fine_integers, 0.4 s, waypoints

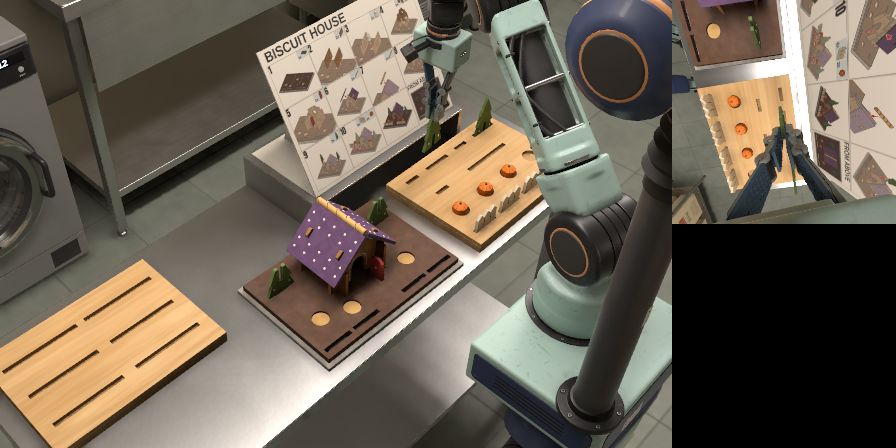R 535 -281 181, 1 -1 -100, 99 11 1, 7. Base. Camera -288 825 1196, 50 -51 -70, -71 -71 0
53507,-28051,18090,20826,23311,1,702,0,0,0

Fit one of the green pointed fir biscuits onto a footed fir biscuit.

52726,-14540,23292,15320,27368,20,812,2,12,0
